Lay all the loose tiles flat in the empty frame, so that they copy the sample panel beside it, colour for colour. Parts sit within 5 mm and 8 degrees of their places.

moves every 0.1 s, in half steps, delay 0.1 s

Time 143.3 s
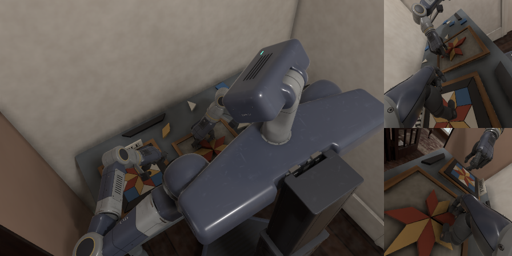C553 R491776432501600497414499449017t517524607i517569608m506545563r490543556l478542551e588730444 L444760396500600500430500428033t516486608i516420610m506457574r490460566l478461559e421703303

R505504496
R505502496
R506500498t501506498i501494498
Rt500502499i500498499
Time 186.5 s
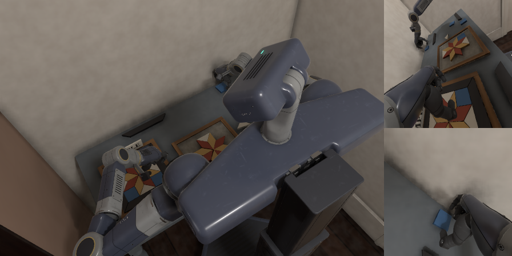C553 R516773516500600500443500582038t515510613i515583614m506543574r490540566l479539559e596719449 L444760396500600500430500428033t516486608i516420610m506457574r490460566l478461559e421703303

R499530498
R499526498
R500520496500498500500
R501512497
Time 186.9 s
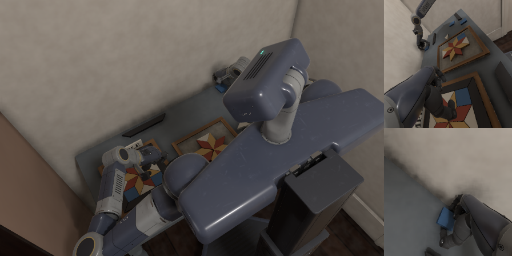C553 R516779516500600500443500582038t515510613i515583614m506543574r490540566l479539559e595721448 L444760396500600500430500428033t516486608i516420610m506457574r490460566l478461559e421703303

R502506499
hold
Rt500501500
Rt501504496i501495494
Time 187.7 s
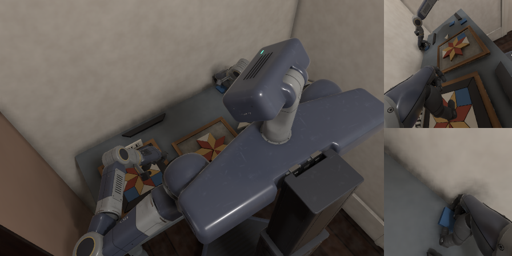C553 R516781516500600500443500582030t516516607i516578608m506543574r490540566l479539559e594722448 L444760397500600500430500428033t516486608i516420610m506457574r490460566l478461559e421703303

Rt500502500i499500500
Rt500503500i500498499r500500499
Rt500505499i501495498m500500497r500500497l500500497
Rt500508499i501492498
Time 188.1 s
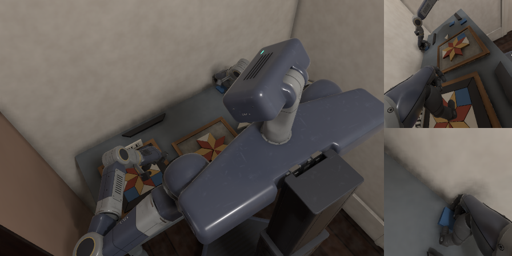C553 R516781515500600500443500582028t516518607i516577608m506543574r490540565l479539559e595722448 L444760396500600500430500428033t516486608i516420610m506457574r490460566l478461559e421703303

R502496499t500505499i500495499m500500497r500500497
R502490499t500504499m500500497r500500497l500500498
R502482499m500500497l500501498
R501480497t501505499i501495499m500500497r500501498e503488509
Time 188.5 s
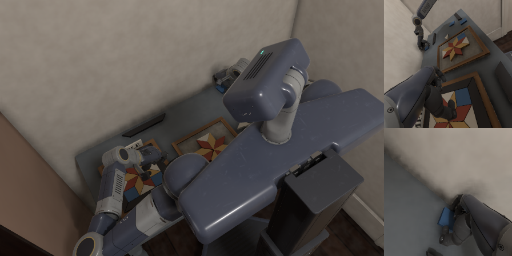C553 R516780516500600500443500582027t516518607i516576608m506544570r490540561l479540556e595722448 L444760396500600500430500428033t516486608i516420610m506457574r490460566l478461559e421703303

R501486497t500506499i501494499m500500497r500501498l500501498
hold
Rt500507498i501492498m500501498r500501498
Rt500508498m500501498r500501498l500501498
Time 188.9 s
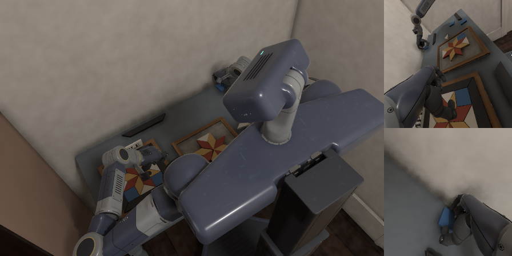C553 R516778515500600500443500582027t516518607i516576608m506544566r490541559l478541553e596720449 L444760396500600500430500428033t516486608i516420610m506457574r490460566l478461559e421704303

R501494497
R500482494t500509498i501491497m500501498r500501498
R497468482
R492464450500502500500
R486468418
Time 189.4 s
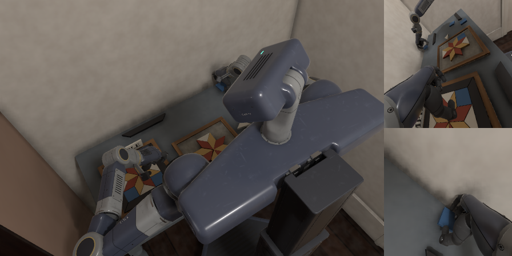C553 R515774514500600500443500582027t516518607i516576608m506545564r490542557l478542552e597720449 L444760397500600500430500428033t516486608i516420610m506457574r490460566l478461559e421703303

R480482394498502501500e519522476
R478494382498502501500e513528472
R478500378498502501500e505534468
R478500378498502501500e497536469
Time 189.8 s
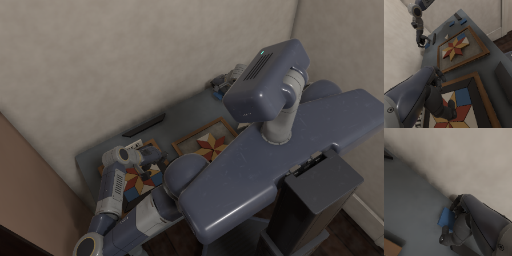C553 R511770493499600500444500583027t516518607i516576608m506545564r490542557l478542552e601724444 L444760396500600500430500428033t516486608i516420610m506457574r490460566l478461559e421703303

R478500378498502501500e490536472
R478500378498504501500e484534474
R478500378e476532475
R476500379498502501500e469532475
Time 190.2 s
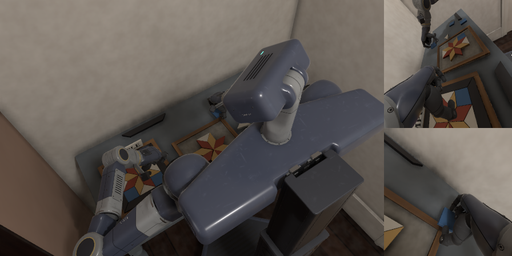C553 R507770467498600499446500584027t516518607i516576608m506545564r490542557l478542552e600732437 L444760396500600500430500428033t516486608i516420610m506457574r490460566l478461559e421704303

R476500379498502501500e462532478
R479500380498502501500e455532476
R479500380498502501500e450534474
R479500380498502501500e442534470
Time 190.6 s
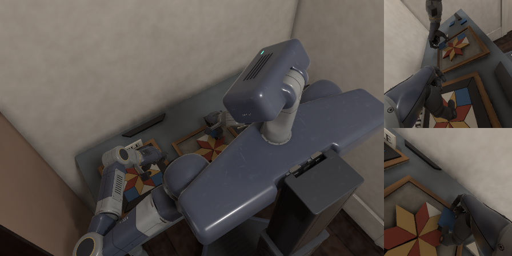C553 R501770440497600499448500585027t516518607i516576608m506545564r490542557l478542552e592740431 L444760396500600500430500428033t516486608i516420610m506457574r490460566l478461559e421703303

R479500382498502501500e437532464
R482502389
R486506405500502500500
R488512423
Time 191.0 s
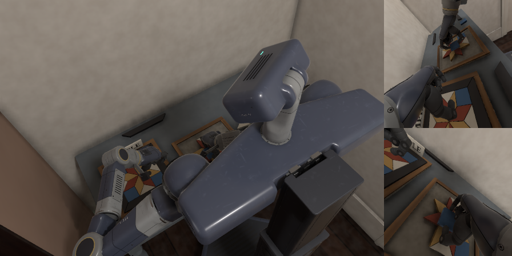C553 R496770415496600498449500586027t516518607i516576608m506545564r490542557l478542552e579747423 L444760396500600500430500428033t516486608i516420610m506457574r490460566l478461559e421703303

R492516450
R497518474
R500512489498500501500
hold
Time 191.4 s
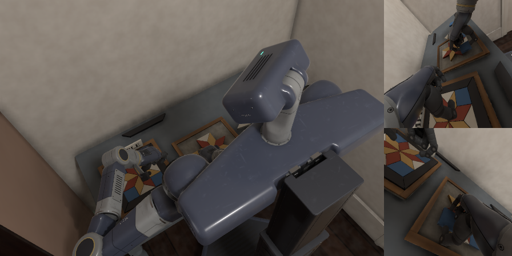C553 R494774403497600498450500586027t516518607i516576608m506545564r490542557l478542552e574750416 L444760396500600500430500428033t516486608i516420610m506457574r490460566l478461559e421703303

hold
hold
hold
R503504501500500504500
R504508500498500507500
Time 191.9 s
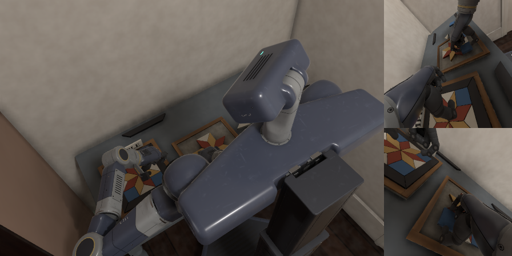C553 R494774403496600497450500587027t516518607i516576608m506545564r490542557l478542552e574750416 L444760396501600500430500428033t516486608i516420610m506457574r490460566l478461559e421703303

R504510500498500505500
R504508500
R505506502
R504504505
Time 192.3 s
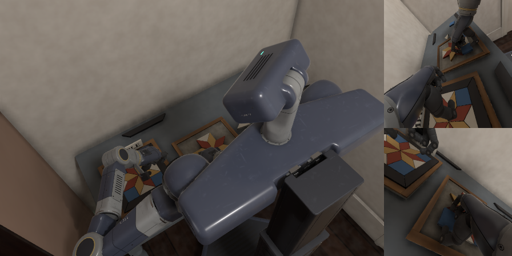C553 R494776403493600496450500586027t516518607i516576608m506545564r490542557l478542552e577749418 L444760396501600500430500428033t516486608i516420610m506457574r490460566l478461559e421703303

hold
R505502502t500507498i501493498m500500499l500500499
Rt500502499i500498499m500500499l500500499
Rt500499500i500501500m500500501l500500501
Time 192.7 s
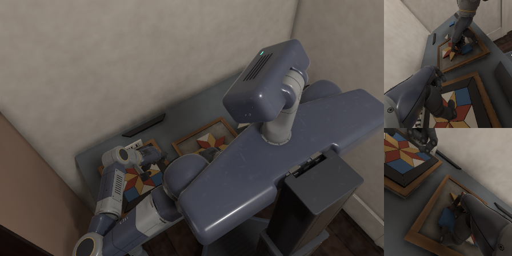C553 R495777404493600496450500586027t516518607i516576608m506545563r490542557l478542551e578749419 L444760396501600500430500428033t516486608i516420610m506457574r490460566l478461559e421703303

Rt500498500i500502500m500500501l500500501
Rt499498501
Rt500498501i500502501
hold
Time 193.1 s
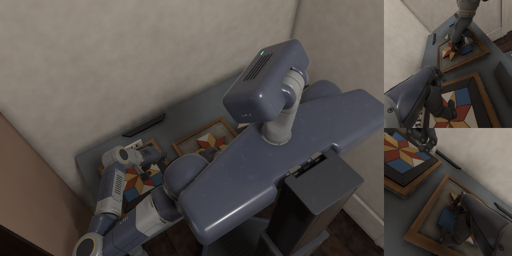C553 R495777404493600496450500586030t516517607i516578608m506545564r490542557l478542552e578749419 L444760396501600500430500428033t516486608i516420610m506457574r490460566l478461559e421703303

Ri499502501
hold
R502500499
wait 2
R499484496
R492470490
R482472479500502500500m500499504r500499502l501498502e472518448
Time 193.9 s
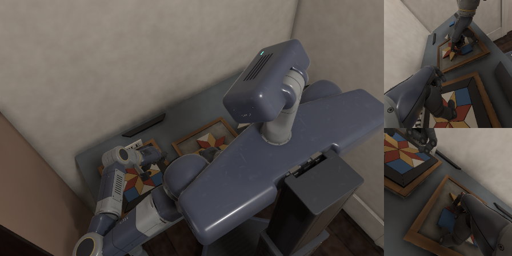C553 R494776404493600496450500587032t516516608i516579609m506545564r490542557l478542552e577749418 L444760396500600500430500428033t516486608i516420610m506457574r490460566l478461559e421703303

R474482471502502499500i500499499m500498507r500498506l500499503e464518443
R472488466501502497500m500498508l501498505
R464490460t500503499i501495499m500499507r500499507l501499506
R446492447502502499500t501504499i501495500m500500504e393472529
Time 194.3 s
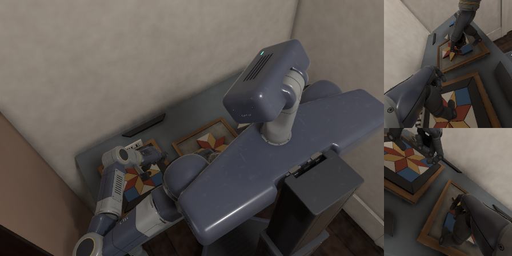C553 R489771398495600497451500587030t516516608i516579608m506543570r490541561l478540555e569752410 L444760396500600500430500428033t516486608i516420610m506457574r490460566l478461559e421703303

R435496435501502497500t500504499e376462516
R425496423501502497500t501505499i501495500e374458487
R421498414503504497500e381454461
R420498412501504497500t500501500i500499500e392452446
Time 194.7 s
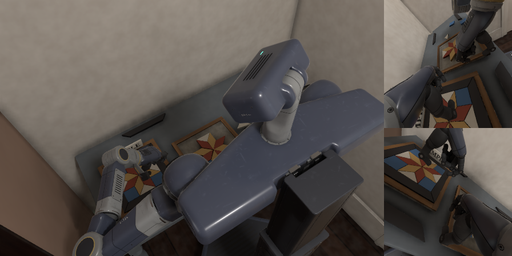C553 R475770385497600498453500588023t516520607i517574608m506543574r490540566l479539559e544744412 L444760397500600500430500428033t516486608i516420610m506457574r490460566l478461559e421703303

R422498418501502497500t500501500i500498499m500500499e409450438
R434504431501502497500i500499500m500500501e430456438
R447510443i500496499m500500499e450464446
R466516461i500500501m500500501
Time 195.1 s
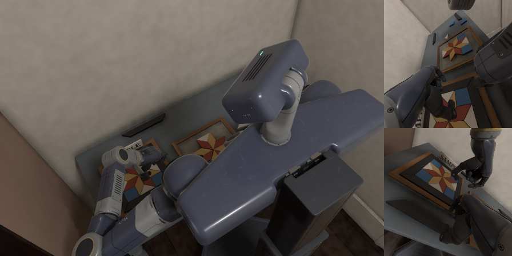C553 R458771367500600500456500590019t517522606i517571607m506543574r490540566l479539559e523734399 L444760396500600500430500428033t516486608i516420610m506457574r490460566l478461559e421703303

R482520479500500500500i500501500
R495514491
R499504498
hold
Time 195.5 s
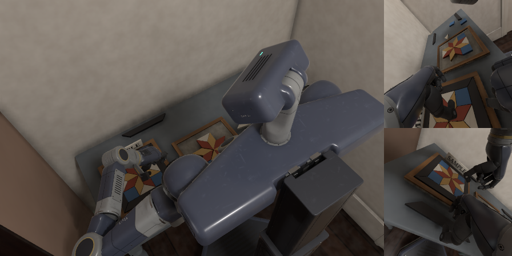C553 R453774362501600500456500590019t517523606i517571608m506543575r490540566l479539559e519731393 L444760396501600500430500428033t516486608i516420610m506457574r490460566l478461559e420703303

hold
hold
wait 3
R504498500
hold
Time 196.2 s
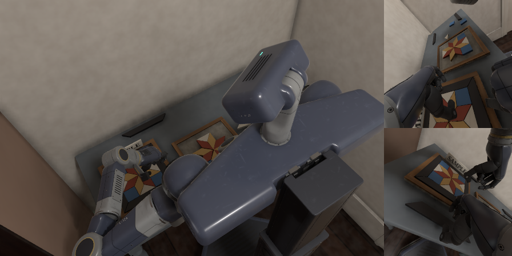C553 R452774362500600500456500590019t517523606i517571607m506543575r490540566l479539559e519731393 L444760396501600500430500428033t516486608i516420610m506457574r490460566l478461559e421703303

hold
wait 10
R502502499
R502512499
R503520497
